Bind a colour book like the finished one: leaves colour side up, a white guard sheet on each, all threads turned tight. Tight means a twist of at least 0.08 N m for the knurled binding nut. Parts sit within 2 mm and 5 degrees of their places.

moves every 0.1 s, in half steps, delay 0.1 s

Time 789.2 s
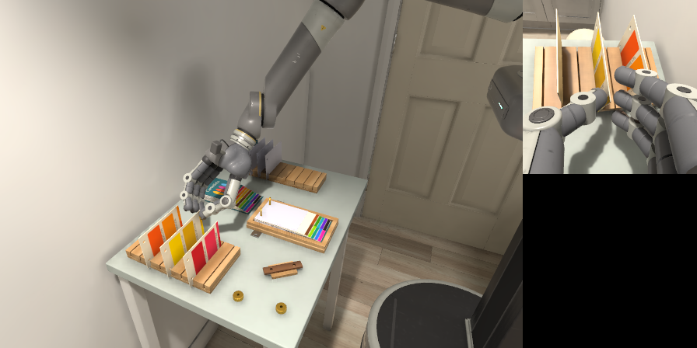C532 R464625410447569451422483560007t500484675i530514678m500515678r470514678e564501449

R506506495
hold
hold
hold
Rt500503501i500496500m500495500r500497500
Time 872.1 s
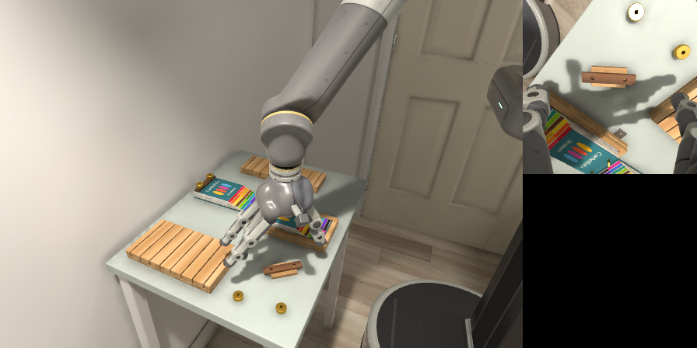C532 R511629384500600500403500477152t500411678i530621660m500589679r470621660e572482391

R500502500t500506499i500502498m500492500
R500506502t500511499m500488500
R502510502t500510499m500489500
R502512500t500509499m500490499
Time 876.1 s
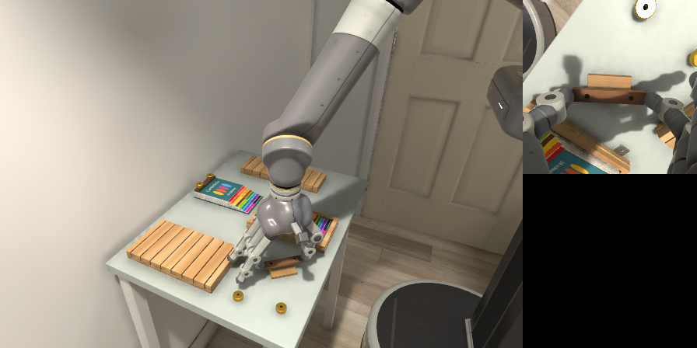C532 R511638385500600500403500474084t500444676i530599675m500552678r470607671e569488393

R487472561498466496500
R488474573500462496500
R489478577500462498500
R491482581500462500500
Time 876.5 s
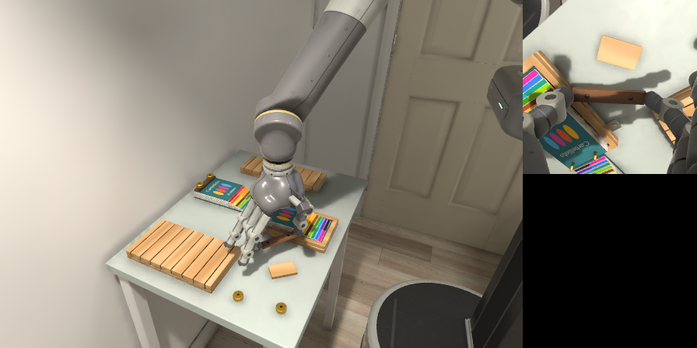C532 R509632397502600499412501453084t500444676i530599675m500552678r470607671e568484403

R493486585500460500500
R491490585502462502500e497494554
R487496581502462502500e497500553
R484500574500464502500e495508555
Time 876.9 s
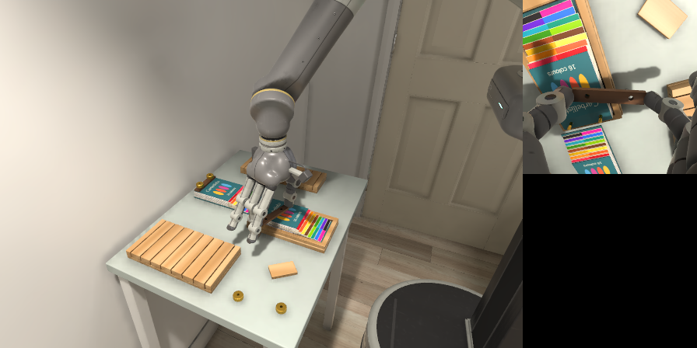C532 R507629418501600501432501427084t500444676i530599675m500552678r470607671e567482420

R484506564500468500500
R484510550500474500500
R489514531500482500500
R493512517500490502500
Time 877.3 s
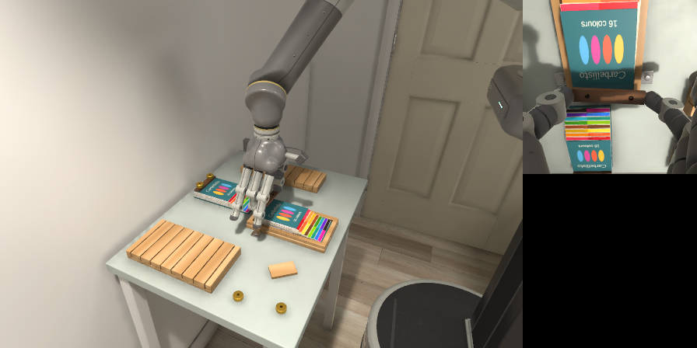C532 R503630431501600500451501413084t500444676i530599675m500552678r470607671e566485429

R497506506500496502500
R500500502
R500500500500500500500
hold
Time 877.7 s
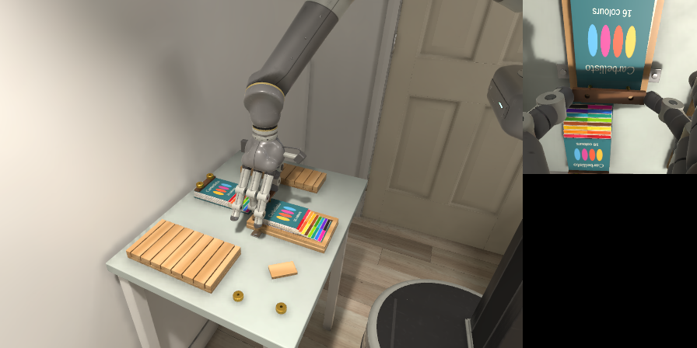C532 R503632432500600500454500411084t500444676i530599675m500552678r470607671e565486430

R500502500502500502500
R500502500505500508500
R500504500503500508500
R500508500502500504500
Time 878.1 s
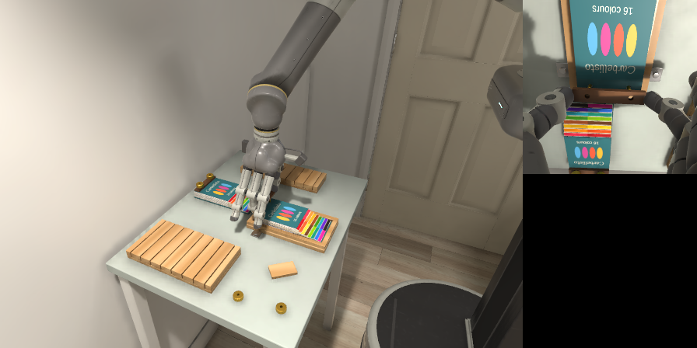C532 R502632432496600502454500411084t500444676i530599675m500552678r470607671e566485429

R500510500
R500510498
R502512498
R502516500
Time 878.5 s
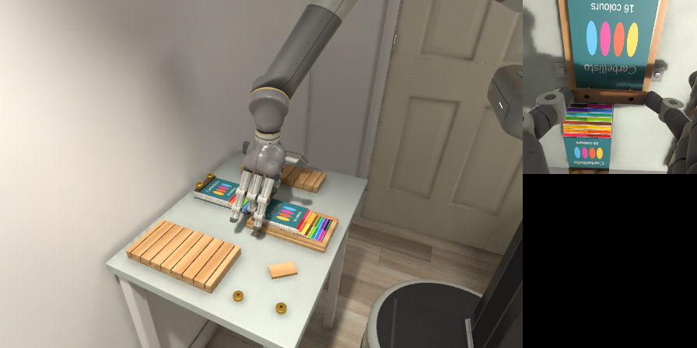C532 R502634432496600503454501411081t500445676i530599675m500550678r470607671e565486428

R500516502500500500500t500507499i500501499r500501499
R500510504t500506499m500491499
R502508504t500503499i500502499m500494499r500503498
R502508502t500501500i500502498m500496499r500507495
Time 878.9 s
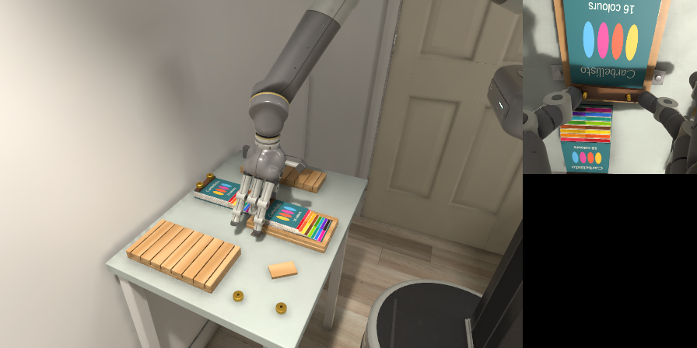C532 R502635432495600503454501411068t500454675i530600674m500545678r470604673e564488428

Rt500496501i500506496m500501500r500510493
Rt500495501i500509494m500501501r500510492
Rt500499500i500511493m500497500r500511492
R500500500500500500500t500495501i500510494m500502501r500510492
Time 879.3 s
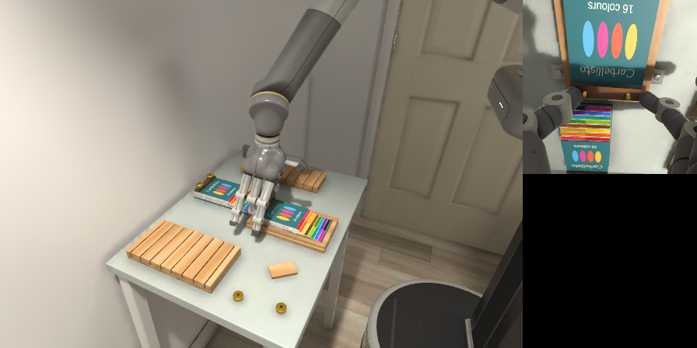C532 R502635431495600503454501411070t500454675i530608669m500547677r470610669e564488428

Rt500495501i500508495r500509493
Rt500500499i500506496m500497499r500507494
R500500502t500497500m500501500
hold
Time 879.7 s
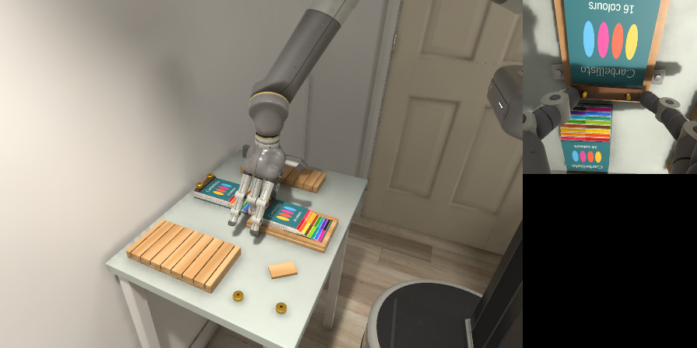C532 R502635432496600503454501411071t500451675i530616664m500546677r470615665e565487427

Rt500497501i500502499r500503497
Rt500495501i500503497m500504501r500507495
Rt500491500i500505496m500509500r500508493
Rt500489500i500505495m500512500
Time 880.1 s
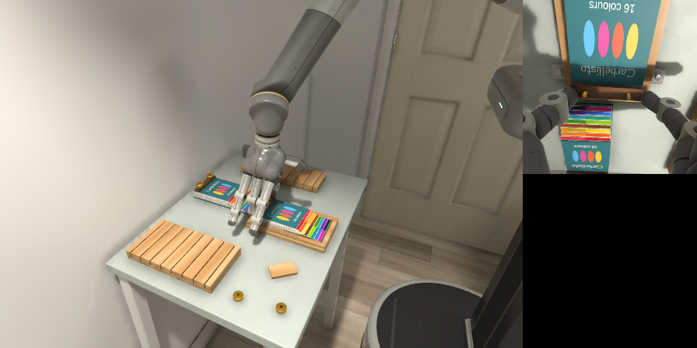C532 R502635432496600503454501411079t500448676i530619662m500550678r470616664e565487428

Rt500489500i500508493r500508493
Rt500493500i500505496r500505496
Rt500497500i500505496r500505496
Rr500502498
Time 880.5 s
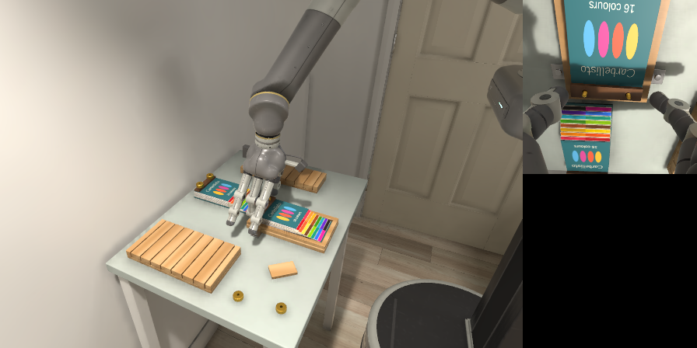C532 R502635432495600503454501411100t500437676i530625657m500560678r470624658e565487428

Ri500501499
R502498502r500502498
R502490502498500500500
R502472502
R502462502
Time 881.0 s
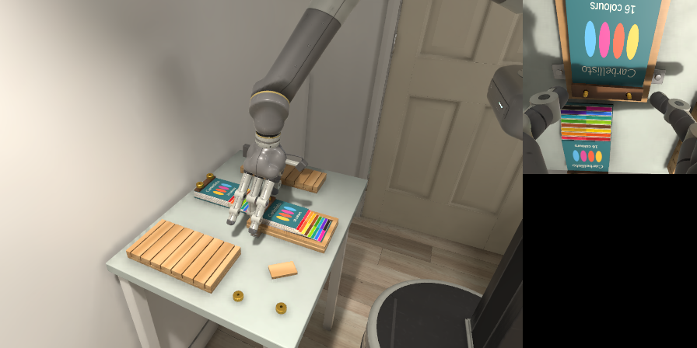C532 R502635432495600503454500411100t500437676i530624658m500560678r470622659e565487428

R502474500
hold
hold
hold
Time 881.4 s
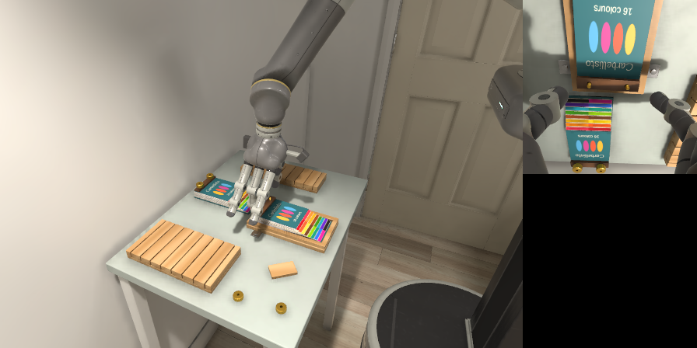C532 R502629432495600502454500411100t500437676i530624658m500560678r470623659e567483429

R499496492500498498500t500505500m500495500r500502498
R496494482502496498500t500512500m500488500
R493494468502494496500m500488500
R490498455501492494500t500509500m500488496
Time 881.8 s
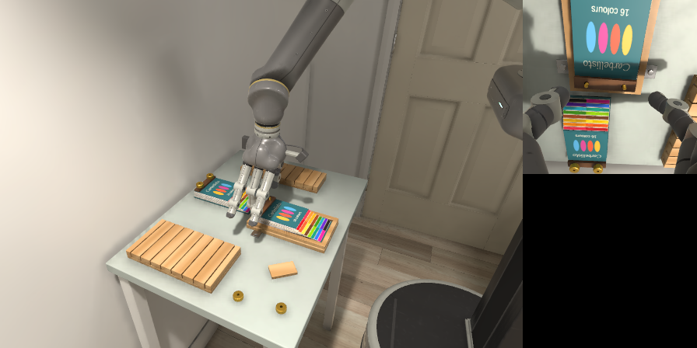C532 R502629430496600503455501411092t500441676i530624658m500556678r470622659e567483427

R489502447501490494500t500505500m500488489
R489504441501488494500t500506497m500487483
R488504437502488496500t500510490m500489486
R488508437502488496500t500512485m500489492
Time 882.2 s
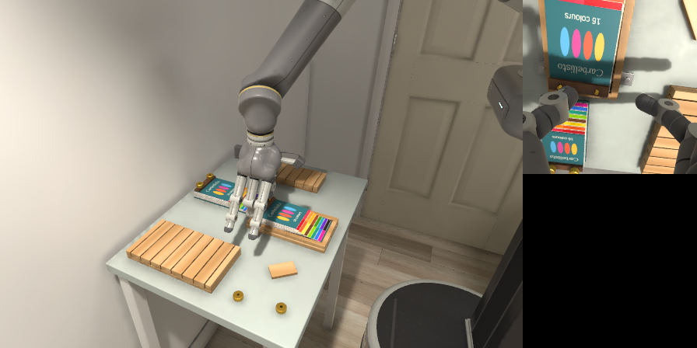C532 R499629417501600504463504407062t500451675i530624658m500536665r470622660e565487419

R489510439500486496500t500512485m500491498
R489510441500486498500t500510489m500495499
R491510441500486498500m500497500
R488512437498486498500t500504499
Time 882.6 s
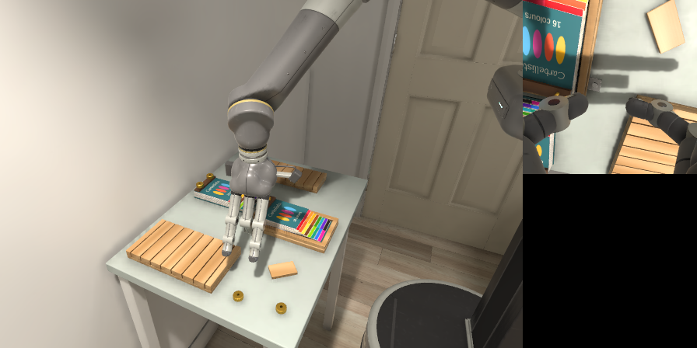C532 R497631404503600505473505404037t500466658i530624658m500527660r470622660e563492412

R489514439498486498500t500504501
R487514441498486500500t500496505i500501499m500499500
R489514441498486502500t500495504i500499500m500495498r500501499
R489516441498486502500t500503500i500502498m500499500r500504496
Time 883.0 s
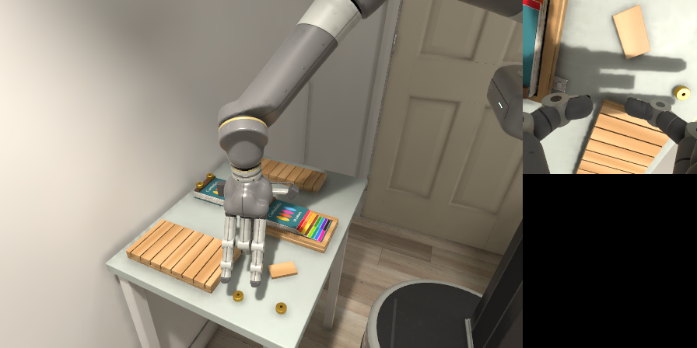C532 R494634392504600504483504402034t500469658i530623658m500526660r470622660e562497407

R487516441498484502500m500501500
R485516443496484502500i500503497
R485518445496484502500i500504496
R485520447496484502500i500504496
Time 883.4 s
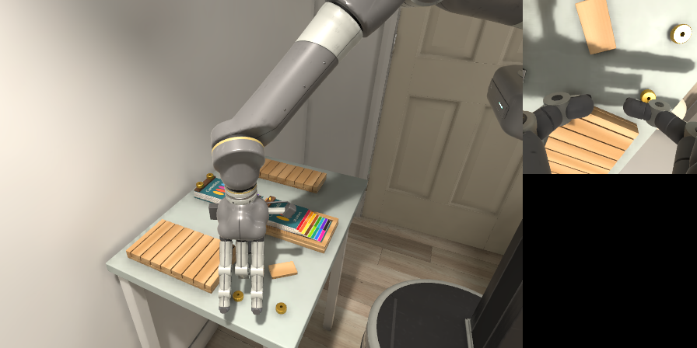C532 R491638377502600502496502400031t500471658i530621660m500526660r470621660e561506400

R486518451496486502500
R487516461496488502500
R492516473498490502500
R494514482498494502500
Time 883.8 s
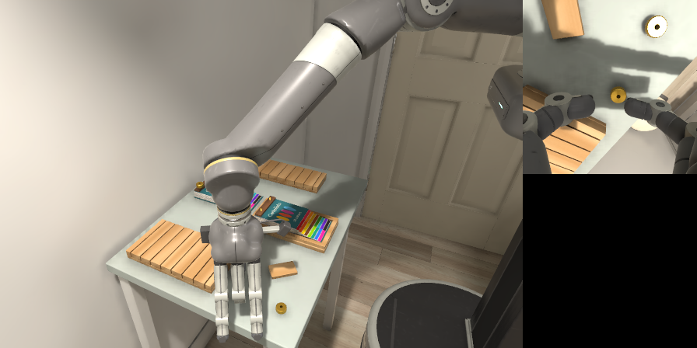C532 R488642367501600500506500400031t500472658i530621660m500526660r470621660e560514397

hold
R498500498
hold
hold
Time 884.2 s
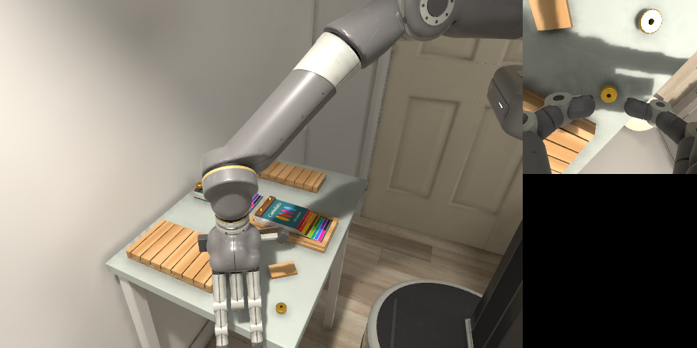C532 R487643365500600500508500400031t500472658i530621660m500526660r470621660e560515396

R500508500
R500516500
R502520500
R500518500
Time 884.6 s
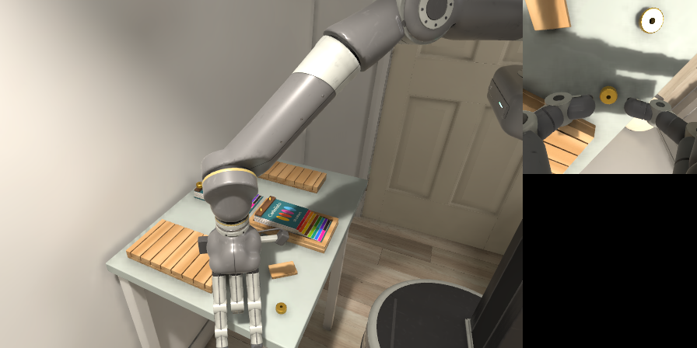C532 R487646365501600500508500400031t500472658i530621660m500526660r470621660e560518396

R500516500
R500514502
R500510502
R500506500
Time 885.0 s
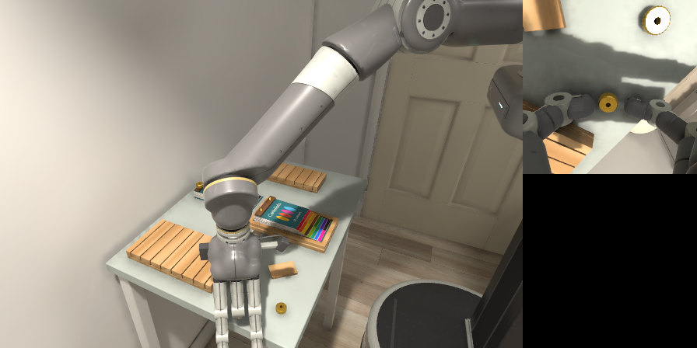C532 R487649365500600500508500400031t500472658i530621660m500526660r470621660e560520396

hold
hold
Rt500504500i500503497m500496500r500503497
Rt500505500m500495500
hold
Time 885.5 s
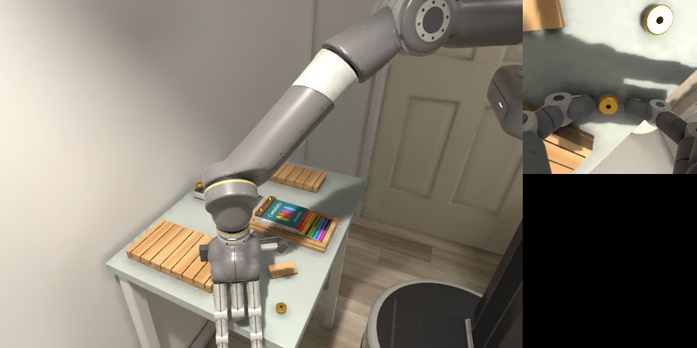C532 R487649365500600500508500400028t500473658i530621660m500525660r470621660e560521396

Rt500503500m500495500r500504496
Rt500503500m500495500
Rt500503500
Rt500499500m500499500
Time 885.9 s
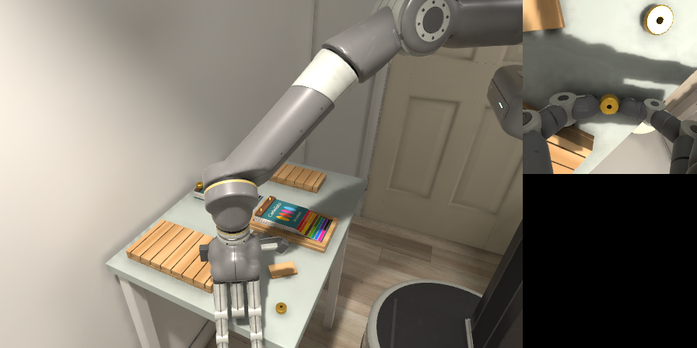C532 R487649365500600500508500400019t500477658i530620661m500519660r470620661e560521396

Rt500500499i500503497m500497498r500503497
Rt500502498i500499500m500494497r500499500
Rt500504498i500495504m500492496r500496504
Rt500504498i500494505m500493497r500494505
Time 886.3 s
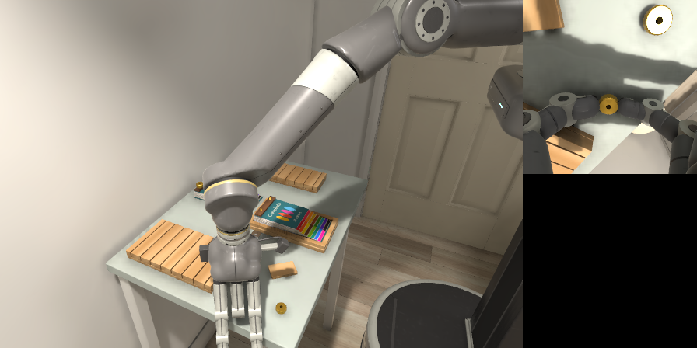C532 R487649365500600500508500400018t500477657i530617663m500518659r470617664e560521396

Rt500505498i500495504m500493497r500495504
R500498500i500496503m500493497r500494504
R500492500t500505498
R500482500t500505498i500497502
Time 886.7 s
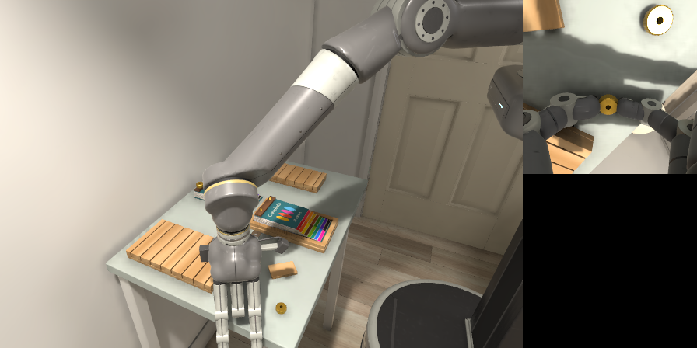C532 R487649365500600500508500400016t500477657i530611669m500517659r470609670e560520396

R500472502m500492497r500501499
R501468506
R504472528
R509476557
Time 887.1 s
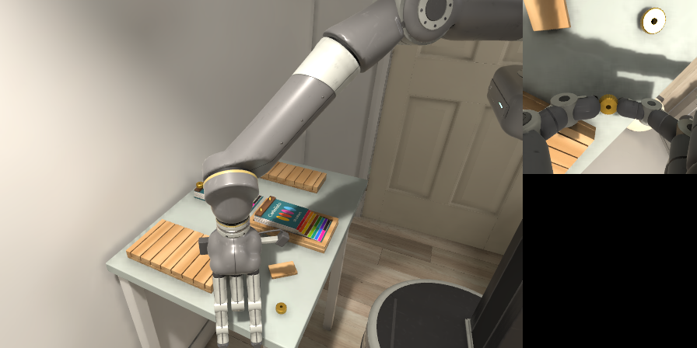C532 R487644366500600500508500400016t500478657i530608670m500517659r470603673e560513398

R512480589i500499501
R514482611
R517484619
R519482621502500498500e504456564
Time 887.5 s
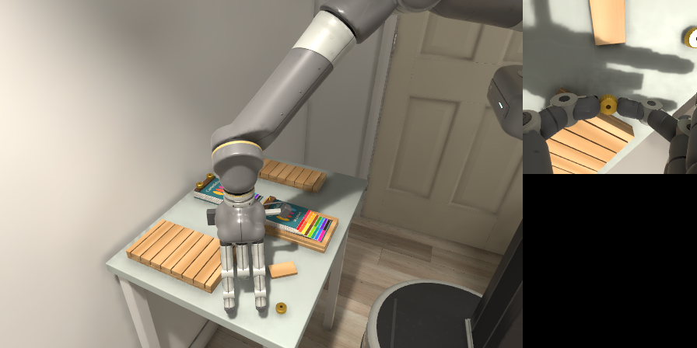C532 R490640384500600500508500400016t500478657i530608671m500517660r470603674e560505408

R523480620e507458562
R526480614e512458565
R527484604e513464561
R526488590500500500500e513472553
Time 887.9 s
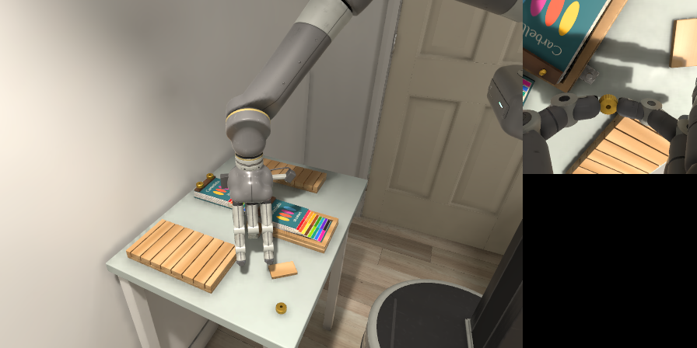C532 R495636410500600500508500400016t500478657i530606672m500517660r470603674e561495423

R520498565
R514504543
R508504521
hold
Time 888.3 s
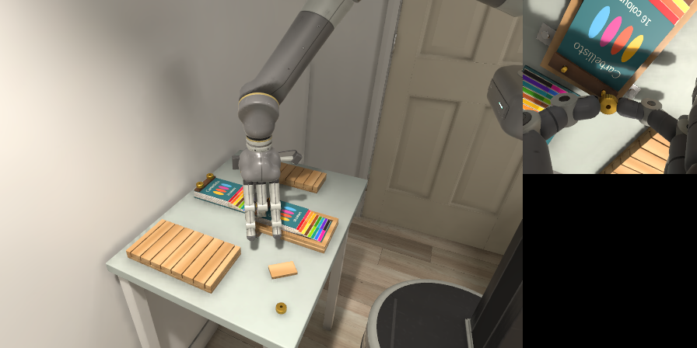C532 R500635426500600500508500400016t500478657i530606672m500517660r470603674e564491433

hold
hold
hold
R500502500
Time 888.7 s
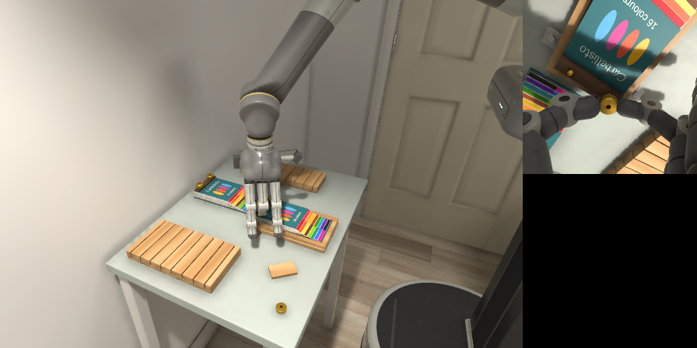C532 R500635426500600500508500400016t500478657i530606672m500517660r470603674e564491432

R502504498
R502506498
R502506500
R500506502
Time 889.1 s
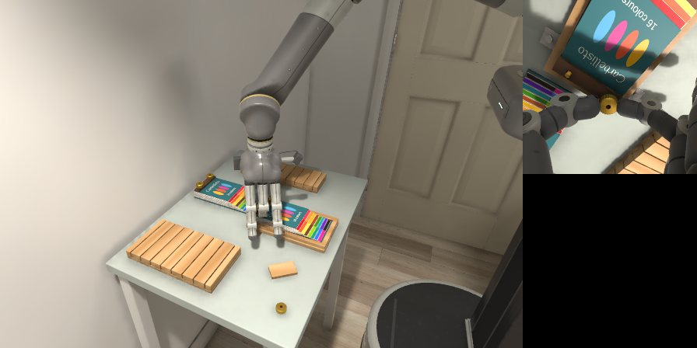C532 R500636426500600500508500400016t500478657i530606672m500517660r470603674e563492432

R500506502
R500506500
R500506500
hold
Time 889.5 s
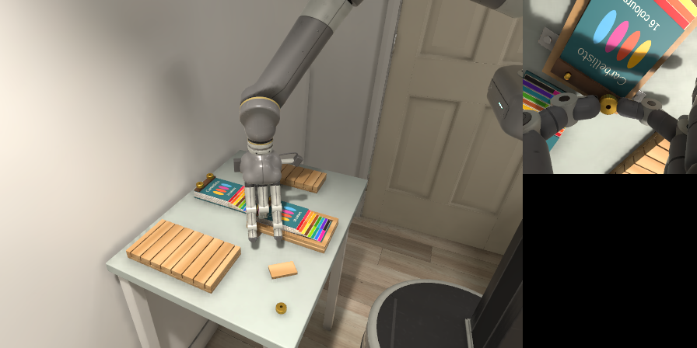C532 R500638426500600500508500400016t500478657i530606672m500517660r470603674e563493432

R500500500
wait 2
Rt500503499m500496498r500503498
Rt500500499i500501500m500499500r500501500
Rt500498500m500501500
Rt500497500m500503500
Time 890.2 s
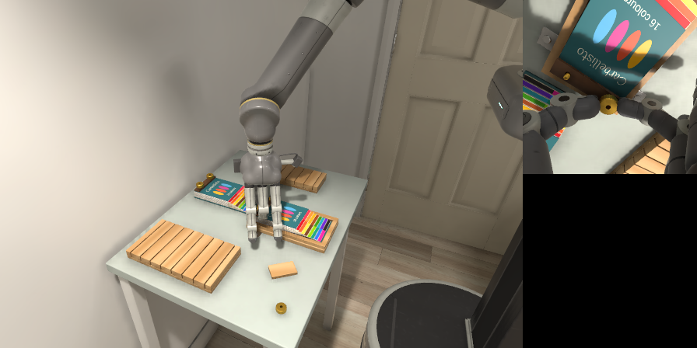C532 R500638426500600500508500400018t500476657i530605672m500518660r470602674e563493432

Rt500496500i500500501m500504500
Rt500494501i500505497m500508500r500506496
Rt500496500i500511492r500514491
Rt500498500i500512491r500516488
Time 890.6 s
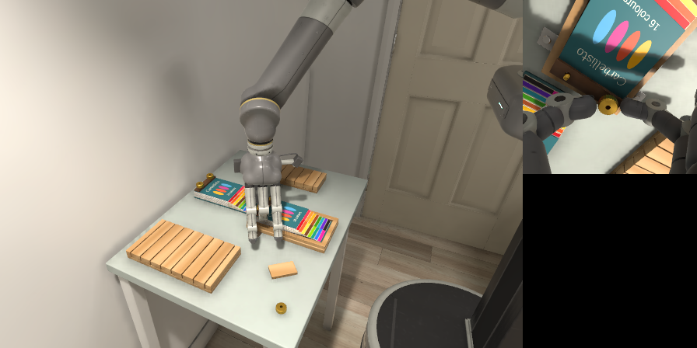C532 R500638426500600500508500400028t500472658i530608670m500523660r470606672e563493432

Ri500508494
Rr500510492
R500496500i500505496
R500486500t500501501i500505495r500504496
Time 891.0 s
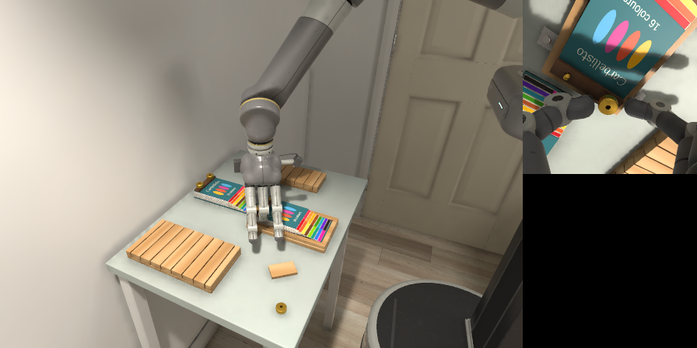C532 R500637426500600500508500400032t500471657i530618663m500526660r470623659e563493432

R500476500i500505495
R500468500i500505496r500501499
R505472486i500508493
R508482459
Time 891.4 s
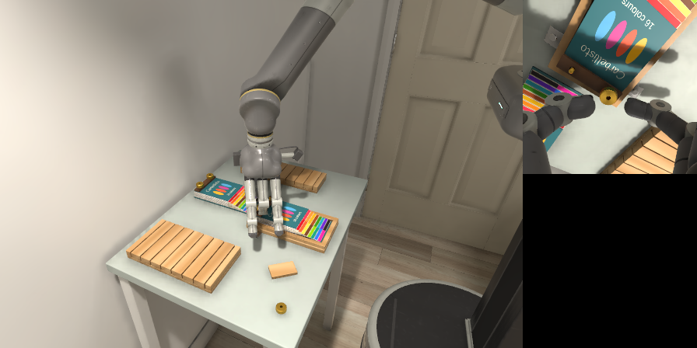C532 R500632426500600500508500400031t500472658i530619662m500526660r470624657e564489432

R512498429i500504496
R514508406
R517516394
R515520392i500504497
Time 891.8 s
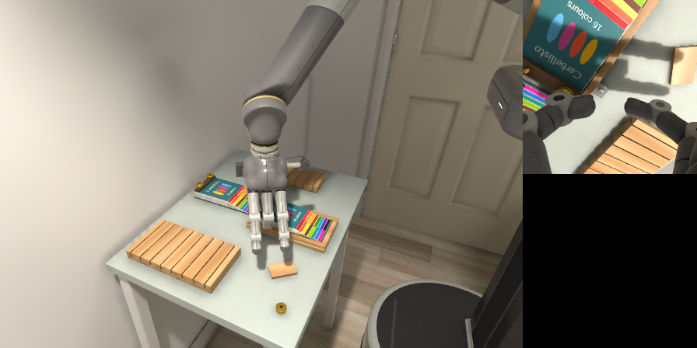C532 R503633405500600500508500400031t500472658i530621660m500526660r470624657e564488420

R515524392i500503497
R515524392498498500500i500503497
R515524392
R513520394
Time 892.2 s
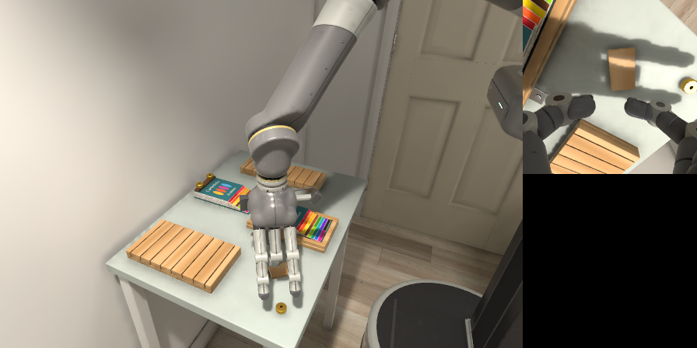C532 R506638381500600500509500400031t500472658i530624657m500526660r470624657e564492406

R515518398
R512516409
R512516429
R508514451500500502500
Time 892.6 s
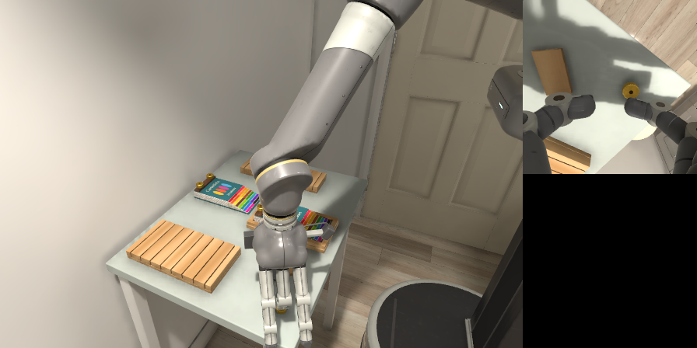C532 R509642361501600500509500400031t500472658i530624657m500526660r470624657e565498393

R506510473
R503504490
hold
hold
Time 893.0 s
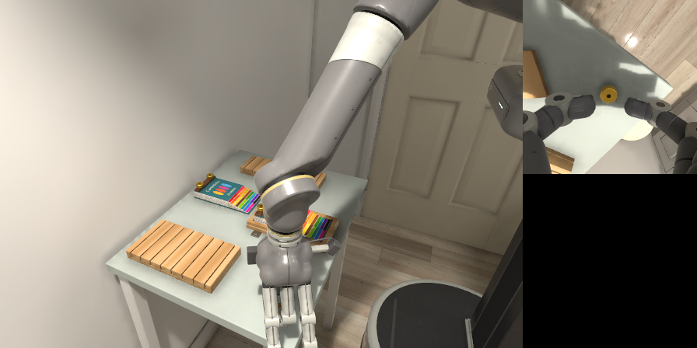C532 R509643358500600500509500400031t500472658i530624657m500526660r470624657e565499390

R500498500
hold
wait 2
R500498500
hold
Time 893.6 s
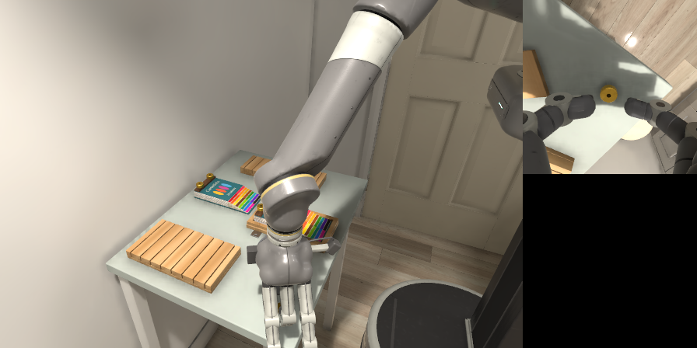C532 R509643358500600500509500400031t500472658i530624657m500526660r470624657e565499391

hold
hold
R500508500
R500516500
R500520502
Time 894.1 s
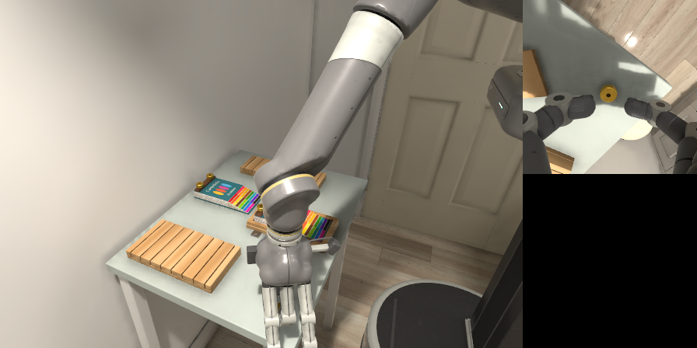C532 R509644358500600500509500400031t500472658i530624657m500526660r470624657e565500390

R500520502
R500518500
R500514500e499512492
R500510500e499508494
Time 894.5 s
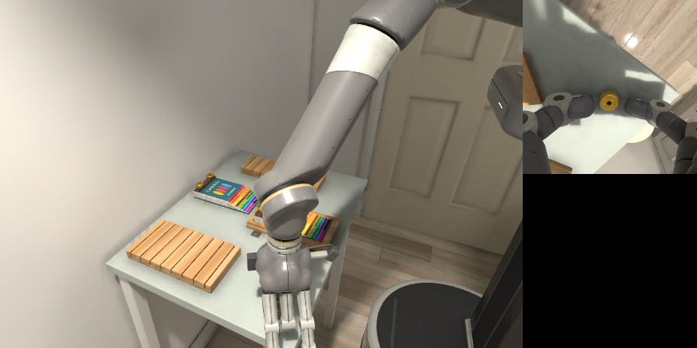C532 R509648358500600500509500400031t500472658i530624657m500526660r470624657e564504390

Re500504496
R500502500
hold
R502500500
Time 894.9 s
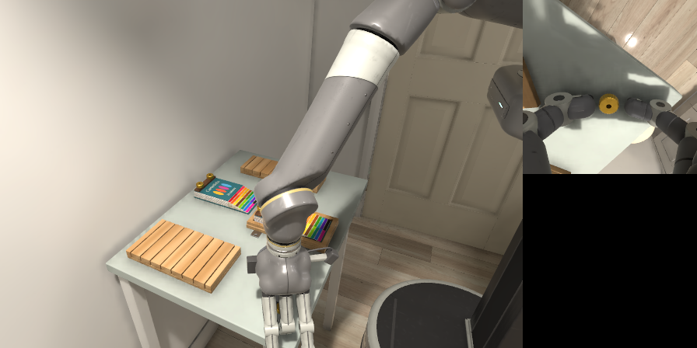C532 R509649358500600500509500400031t500472658i530624657m500526660r470624657e564504389

hold
Rt500504500m500496500
Rt500505500m500495500
hold
Rt500503500m500495500
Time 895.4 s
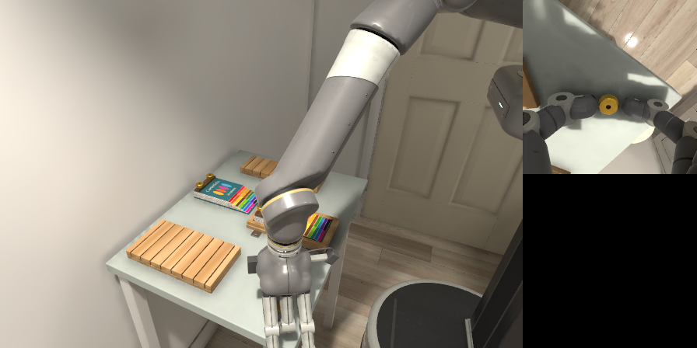C532 R509649358500600500509500400023t500476658i530624657m500522660r470624657e565504389

Rt500503500m500495500
Rt500503500
Rt500499500m500499500
Rt500500498i500498502m500497498r500498502
